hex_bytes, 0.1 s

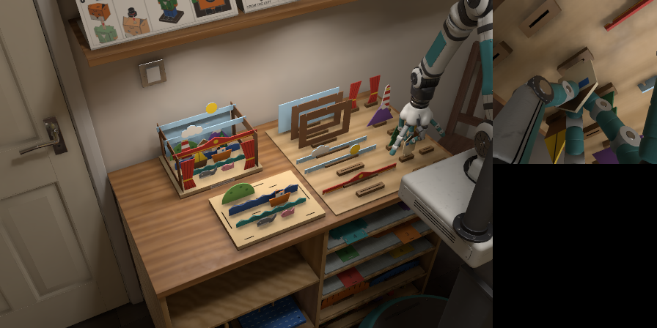R 531 1116 1382, 0 100 0, -44 0 90, 1, tips 0 -7 145, 107 -35 134, 6 7 147, -6 7 147, -106 -34 134. Base. Camera 1213, -2 66 75, 100 3 0

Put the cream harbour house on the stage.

877810749800800800FFF8008008007EC807810800800800800800800813806809800800800
